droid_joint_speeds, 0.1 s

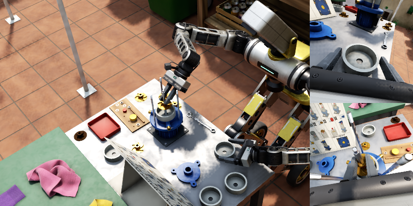R joints 112 38 -88 97 -114 77 61, 589 -153 202, 77 1 -64, 1 -100 0, 21. L joints 63 64 -71 107 -46 30 -62, 488 121 29, 35 -88 -31, -93 -37 0, 95. Torso joints 160. Base. Camera 1283 850 1438, -38 -59 -71, -78 62 -10

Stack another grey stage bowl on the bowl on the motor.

[-0.24, 0.09, -0.11, 0.25, -0.29, -0.13, 0.26, 0.87, -0.01, 0.03, 0.02, 0.02, 0.02, 0.02, 0.00, 0.18, -0.001, 0.000, 0.000, 0.00]
